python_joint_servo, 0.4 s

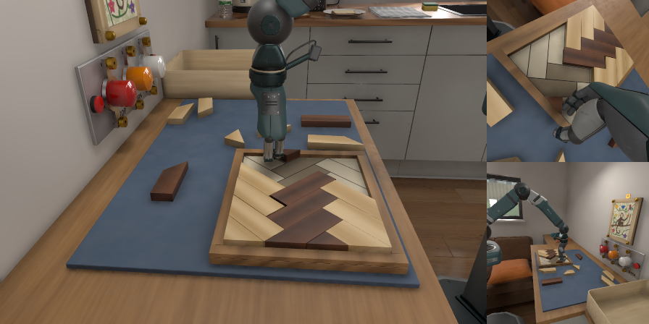R joints 18 40 97 42 -92, 536 -195 54, -14 -59 -80, 25 76 -60, 36, tips 15 21 125, 24 72 125, 6 72 126. Torso joints 578. Base. Camera 773 446 382, -24 -85 -48, -96 28 -2
arm.servo_j([0.322, 0.690, 1.685, 0.728, -1.606])
arm.gripper.move(0.036)
arm.move_thumb(0.015, 0.021, 0.125)
arm.move_index(0.024, 0.072, 0.125)
arm.move_middle(0.006, 0.072, 0.126)
torso.move(0.578)
base.move(0.000, 0.000, 0.000)

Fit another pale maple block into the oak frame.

arm.servo_j([0.320, 0.663, 1.679, 0.761, -1.604])
arm.move_thumb(0.016, 0.021, 0.125)
arm.move_middle(0.006, 0.073, 0.126)
